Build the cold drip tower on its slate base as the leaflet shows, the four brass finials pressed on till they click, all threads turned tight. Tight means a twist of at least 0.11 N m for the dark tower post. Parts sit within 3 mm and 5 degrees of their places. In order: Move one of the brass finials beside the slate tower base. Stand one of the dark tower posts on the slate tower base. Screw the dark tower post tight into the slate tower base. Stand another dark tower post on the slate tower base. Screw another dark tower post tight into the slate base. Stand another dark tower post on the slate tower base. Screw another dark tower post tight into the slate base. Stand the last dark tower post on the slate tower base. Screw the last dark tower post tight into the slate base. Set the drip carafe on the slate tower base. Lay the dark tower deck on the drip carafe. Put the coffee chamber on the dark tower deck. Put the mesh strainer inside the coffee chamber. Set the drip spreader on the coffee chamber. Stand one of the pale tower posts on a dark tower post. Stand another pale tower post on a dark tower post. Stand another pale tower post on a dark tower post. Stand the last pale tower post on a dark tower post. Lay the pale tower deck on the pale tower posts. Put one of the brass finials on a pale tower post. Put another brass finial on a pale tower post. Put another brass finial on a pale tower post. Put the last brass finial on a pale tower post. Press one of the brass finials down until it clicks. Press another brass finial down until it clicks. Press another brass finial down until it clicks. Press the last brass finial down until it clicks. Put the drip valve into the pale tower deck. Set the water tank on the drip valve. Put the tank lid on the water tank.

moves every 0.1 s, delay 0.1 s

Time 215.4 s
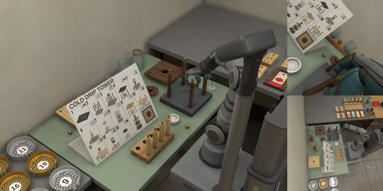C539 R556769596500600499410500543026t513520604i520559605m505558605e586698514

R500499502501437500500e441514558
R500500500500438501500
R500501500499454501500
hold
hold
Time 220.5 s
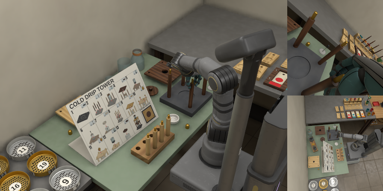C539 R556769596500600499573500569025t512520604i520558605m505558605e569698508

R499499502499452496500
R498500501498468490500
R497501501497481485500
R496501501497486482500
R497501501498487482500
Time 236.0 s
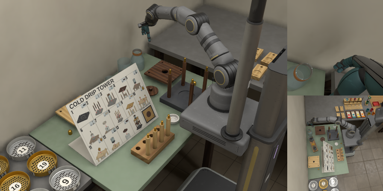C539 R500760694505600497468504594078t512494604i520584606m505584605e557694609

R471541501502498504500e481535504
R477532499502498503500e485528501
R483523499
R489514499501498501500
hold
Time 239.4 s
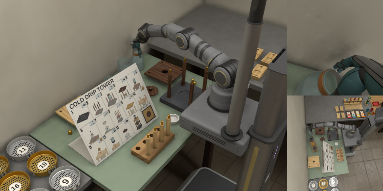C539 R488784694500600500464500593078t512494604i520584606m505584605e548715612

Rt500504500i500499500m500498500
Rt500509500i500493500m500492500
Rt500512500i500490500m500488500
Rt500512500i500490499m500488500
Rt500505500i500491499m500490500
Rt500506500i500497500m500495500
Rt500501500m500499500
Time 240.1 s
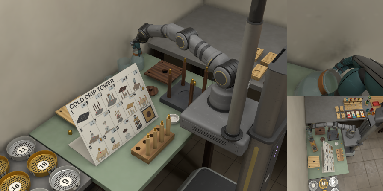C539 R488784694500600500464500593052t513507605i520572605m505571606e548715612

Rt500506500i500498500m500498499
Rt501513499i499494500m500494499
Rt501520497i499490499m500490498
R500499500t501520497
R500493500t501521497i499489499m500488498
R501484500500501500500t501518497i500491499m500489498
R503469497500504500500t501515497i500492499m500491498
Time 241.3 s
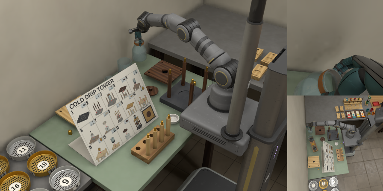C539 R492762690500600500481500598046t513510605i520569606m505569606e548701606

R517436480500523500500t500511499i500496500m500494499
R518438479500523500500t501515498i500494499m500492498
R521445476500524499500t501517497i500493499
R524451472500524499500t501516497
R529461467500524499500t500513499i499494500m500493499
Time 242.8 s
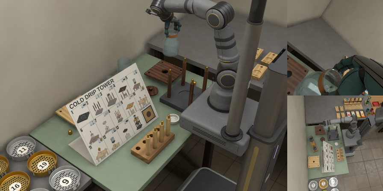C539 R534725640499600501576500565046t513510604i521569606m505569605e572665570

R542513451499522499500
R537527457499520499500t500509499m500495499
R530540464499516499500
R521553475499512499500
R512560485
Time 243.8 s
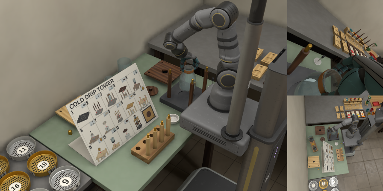C539 R553764619500600500593500536046t513510604i521569606m505569605e576664569

R500529500
R500514500
hold
hold
hold
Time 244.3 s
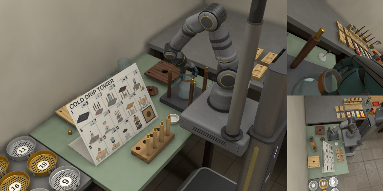C539 R553774618500600500593500536046t513510604i521569606m505569605e565667571

R500501502
R500503504500500499500
R500506504
R500507503
R500507501t501509499i499497499
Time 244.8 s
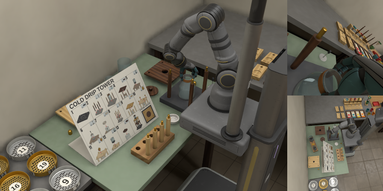C539 R553775619501600500593499536046t513510604i521569606m505569605e564668572

R500507501
hold
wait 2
R500499500
R499498500
R499498500501500500500
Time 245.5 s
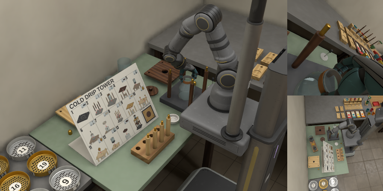C539 R553778619501600500593499536046t513510604i520569605m505569605e561669572

R499499500501500501500
hold
hold
R500500501
hold
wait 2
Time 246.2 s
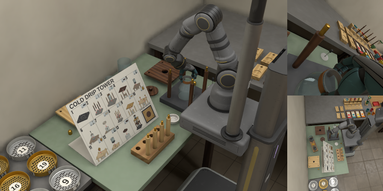C539 R553778619500600501593500536046t513510604i520569605m505569605e562669572

hold
hold
R499500501
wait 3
Rt500507500m500496500
Rt500502500i500499500m500499500
Rt500499500i500501500m500501500
Rt500499500i500502500m500501500
Rt500498500i500502500m500502500
Rt500497500i500503500m500502500
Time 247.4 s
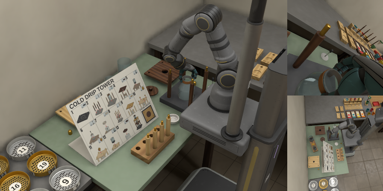C539 R552778619500600501593500536049t513509604i520571605m505571605e561669572

Rt500494500i500505500m500506500
Rt500489500i500510500m500512499
Rt500485500i500511501m500515500
Rm500510500
Ri500505499
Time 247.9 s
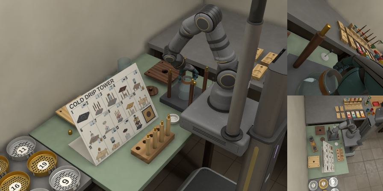C539 R552778619500600501593500536076t513496605i520583606m505584605e561669572

hold
hold
hold
R500498500
R500492500
R500484501
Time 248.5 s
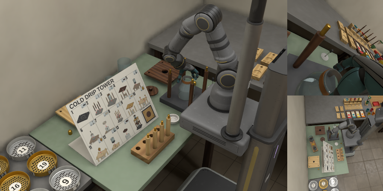C539 R552778619500600501593500536080t513492604i520583606m505586605e562669572

R499471506500499500500
R498460512500498500500
R495453523500495500500
R492452534500492500500
R488460547500489500500
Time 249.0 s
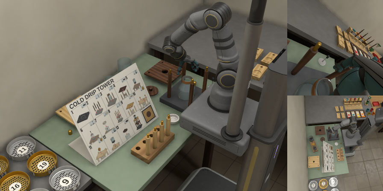C539 R552765623499600501593500538080t513492604i520583606m505586605e571665570

R485469555500487500500
R484481562500485499500
R483488565500484500500
R484495566500484500500
R483499566500484500500
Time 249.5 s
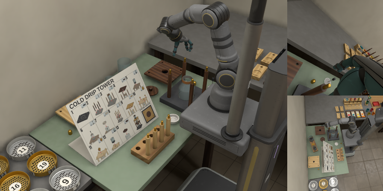C539 R545751646500600500583500555080t513492604i520583606m505586605e567667575

R483505565500484500500
R483512564500484500500
R485525558500485500500
R487539549501488501500
R491553534501491501500
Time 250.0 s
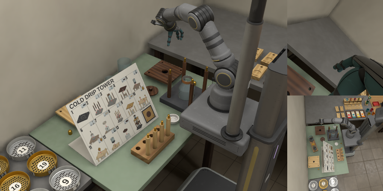C539 R538754674501600499568500573080t513492604i520583606m505586605e556678589

R494562520501495501500
R497567509
R499568503
R500564501
R500557500
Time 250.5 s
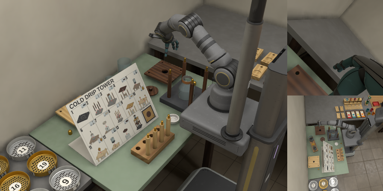C539 R536780684500600500562500578080t513492604i520583606m505586605e548693600

R500544499
R500530499
R500516499
hold
hold
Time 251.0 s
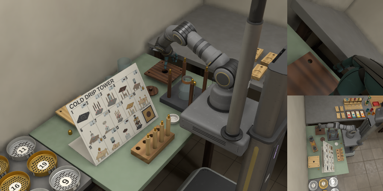C539 R535799683500600500562500578080t513492604i520583606m505586605e543703603

hold
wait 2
R500504500500499500500
R501509500
R501513500
R501514500
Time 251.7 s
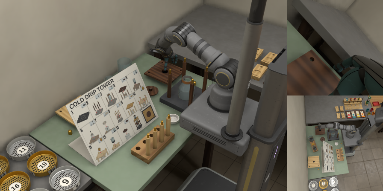C539 R535801683500600500561500579080t513492604i520583606m505586605e543704603

hold
R500505500
hold
hold
hold
Rt500505501i500502499m500498500
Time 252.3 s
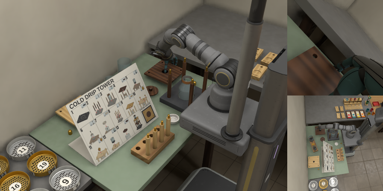C539 R536804683500600500561500579080t513492604i520583606m505586605e542707604

Rt500510501i500496499m500492500
Rt500513500i500493499m500488500
Rt500511500m500488500
Rt500501500i500503500m500501500
Rt500507501i500501501m500498500
Rt500519500i499494501m500493499
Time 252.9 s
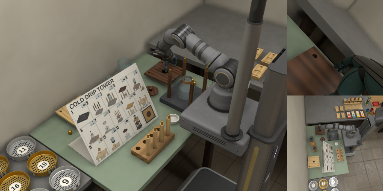C539 R536804683500600500561500579064t513501605i520578606m505577606e542707604

Rt501526499i499488501m500487499
R500498501
R500492501t501526497i499488500m500484498
R500484501t501525497
R500469500500497500500
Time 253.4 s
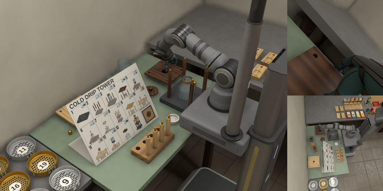C539 R535803683500600500561500579061t513505605i520578606m506578605e542707604

R500456500500494500500e513466492
R500442500500489500500
R501435500500485500500
R501432500499482500500
R501432500499480500500
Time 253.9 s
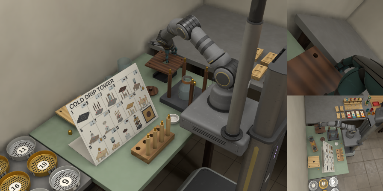C539 R535784684500600501552500585060t513504605i519578606m506577605e548692600

R500432500499480500500
R500432500500480500500
R500434498500480500500
R500439496499479500500
R501448492499478500500
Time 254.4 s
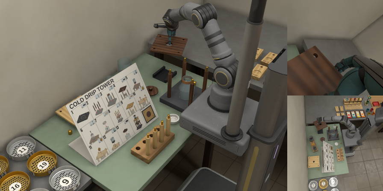C539 R535754683500600501524499597060t513504605i519578606m506577605e562675592

R502458488499477500500
R502468484500477500500
R503475482500477500500
R502481480499476500500
R503485479499476500500
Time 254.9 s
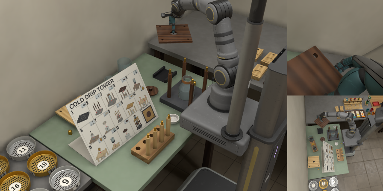C539 R536737679500600501493499600060t513504605i519578606m506577605e575667584

R503489478499476500500
R503492477500477500500
R503495476499477500500
R503497476499477500500
R503498475499476500500
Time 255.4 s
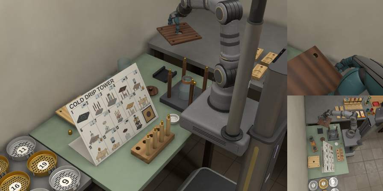C539 R538732668500600501455499589060t513504605i519578606m506577605e582664576

R503499475500476500500
R503499474500476500500
R503500474499477500500
R503499475499477499500
R503499475499476499500
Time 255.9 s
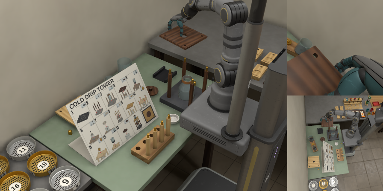C539 R539731656500600500427499568060t513504605i519578606m506577605e585663570

R503499475500476499500
R504499474500476500500t500526497i500489500m499486498
R504500475500477500500
R503500475499477500500
R503500475499477500500
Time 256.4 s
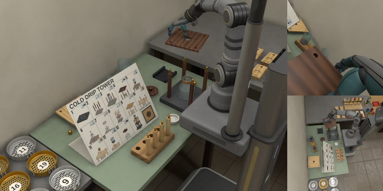C539 R540731646500600501409500541060t513504605i520578606m505577605e587662566

R503499474499477500500
R503499474500476499500
R503499474500476499500
R503500475499476499500
R503500475499477500500
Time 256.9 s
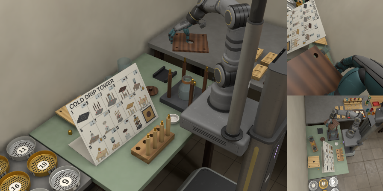C539 R542731633500600501400500502060t513504605i520578606m505577605e588662563

R503500475499477500500
R503500475500477500500
R503501476500477499500
R503503476500477499500
R503505476500477499500
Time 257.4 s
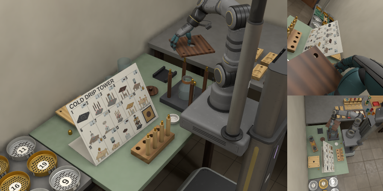C539 R544732622500600500405500467060t513504605i520578606m505577605e589662562

R503506477499477500500
R502510479499477500500
R502513481499479500500
R501510488500485500500
hold
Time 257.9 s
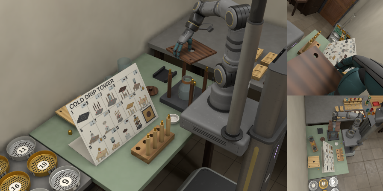C539 R545735612500600500422500437060t513504605i520578606m505577605e588662562

R500500499
R500500500500500499500
hold
R500501501
R500510499500496500500
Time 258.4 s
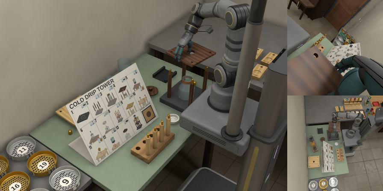C539 R545737610500600500427500432060t513504605i520578606m505577605e588662562

R500522498500491500500
R500536498500488500500
R500543500501489499500
R500539500
R500529500
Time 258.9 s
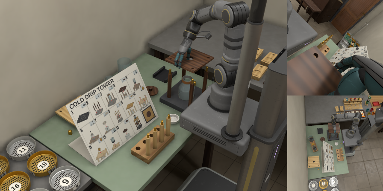C539 R545748609500600500435500424060t513504605i520578606m505577605e585663569

R500515500500499500500
hold
hold
hold
R500501500502500500500
R501503500503500501500
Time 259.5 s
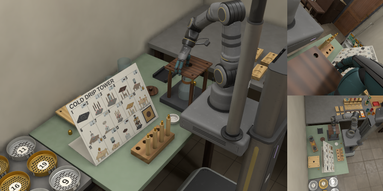C539 R545755609500600500438500422060t513504605i520578606m505577605e583663573

R501506500504500501500
R501508501503500501500
R501511500
R500513501
R500514500
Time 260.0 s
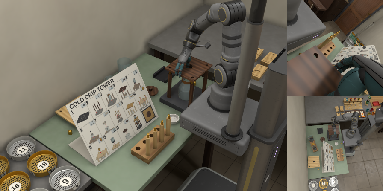C539 R546758609499600504438502422060t513504605i520578606m505577605e584663573

R500513501
R500511500
R500508501501500500500
hold
hold
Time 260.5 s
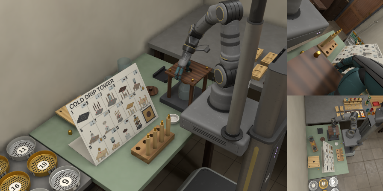C539 R546764609499600504438502422060t513504605i520578606m505577605e582664577

hold
R500500500t500519499i500491501m500489500
Rt500506500i500497500m500496500
Rt500499500i500501500m500501500
Rt500499500i500501500m500501500
Rt500499500i500502500m500502500
Rt500498500i500502500m500502500
Rt500497500i500504500m500504500
Ri500502500m500503500
Rt500497500i500502500m500503500
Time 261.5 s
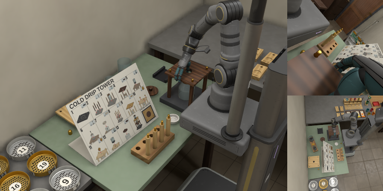C539 R546765609499600504438503422068t513500605i520581606m505581605e582664577

Rt500497500
Rt500497500
R499499501
R499498501
R500492501
R499485501
R495475506
